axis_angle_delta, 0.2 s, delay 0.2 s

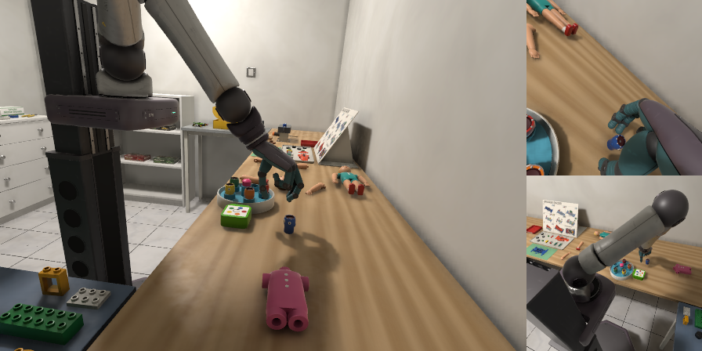R 531 -104 881, 0 1 -100, 99 14 0, 44, tips 15 17 124, 24 76 125, 7 76 125, -10 40 66, -22 39 59. Base. Camera 598 -725 1116, -16 94 -29, 98 18 6

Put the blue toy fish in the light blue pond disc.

position: 3.8 -3.4 -1.2; rotation: -0.56 -0.15 -0.82 1.0; gripper: 4.4; thumb: 0.0 -0.1 0.0; index: 0.0 0.0 0.0; middle: 0.0 0.1 0.0; ring: 0.0 0.0 0.0; little: 0.1 0.0 0.0
